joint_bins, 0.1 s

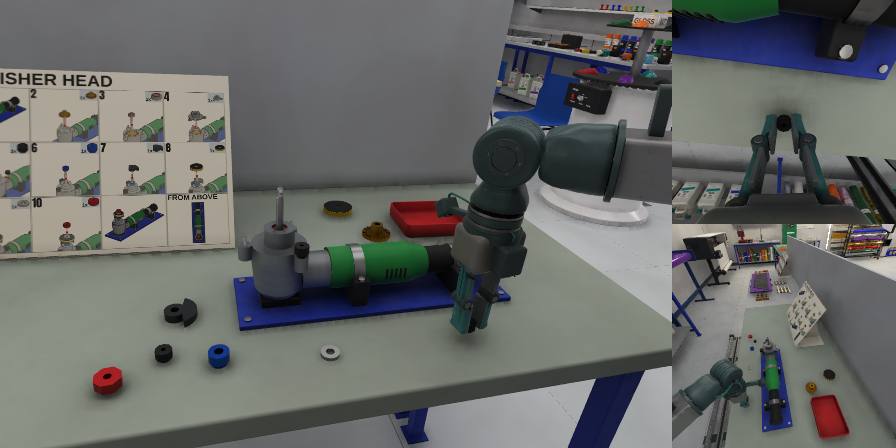R joints 43 84 95 95 0 -84 38, 525 -440 34, 0 0 -100, -99 -17 0, 18. Torso joints 687. Base. Camera 846 -4 403, -25 -86 -44, -97 25 7

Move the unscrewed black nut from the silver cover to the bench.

128 128 128 128 128 128 128 38 128 128 128 128
